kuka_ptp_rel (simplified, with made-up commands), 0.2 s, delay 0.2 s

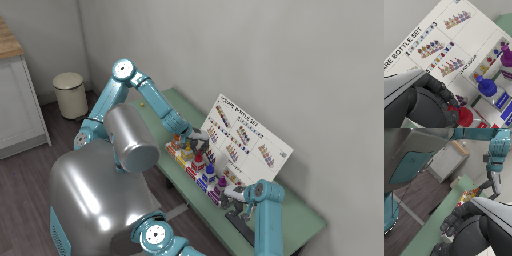R joints 115 74 -78 119 130 -80 -42, 390 -241 151, 0 1 -100, -3 100 1, 21, tips 15 29 124, 24 65 125, 7 65 126. L joints 144 26 -110 124 78 -68 92, 477 51 138, 6 0 -100, -98 17 -6, 4, tips 15 -37 123, 24 -55 125, 6 -56 124. Torso joints 198. Base. Camera -148 -657 1092, 47 58 -66, 81 -59 6

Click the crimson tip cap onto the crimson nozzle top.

R: GRIP(21.6)
L: PTP_REL {A1 -0.19, A2 -0.05, A3 -0.13, A4 0.14, A5 -0.35, A6 0.04, A7 0.28}
L: GRIP(0.0)
